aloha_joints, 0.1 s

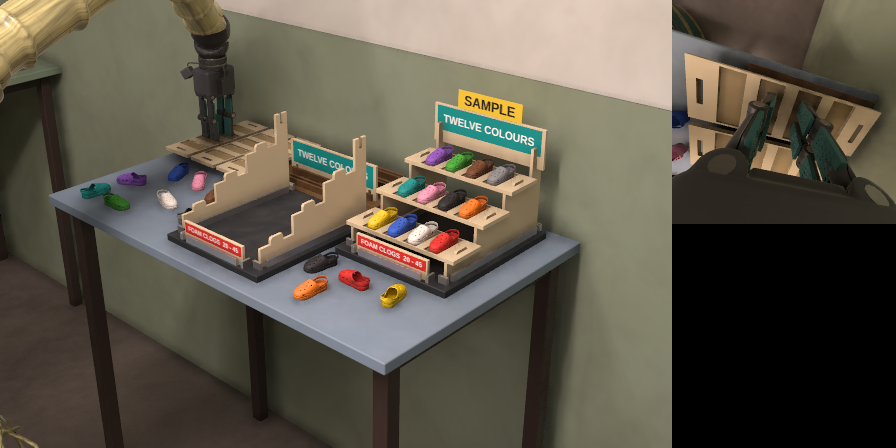R joints 114 -10 35 66 -34 -56 -51, 857 165 47, 0 0 -100, 100 9 0, 29. Torso joints 615. Base. Camera -283 -1617 793, 58 69 -43, 76 -65 -2
[1.989, -0.171, 0.608, 1.153, -0.597, -0.980, -0.883, 0.26, 0.615, 0.000, 0.000, 0.000]

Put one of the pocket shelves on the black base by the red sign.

[1.984, -0.173, 0.605, 1.152, -0.599, -0.972, -0.882, 0.26, 0.615, 0.000, 0.000, 0.000]
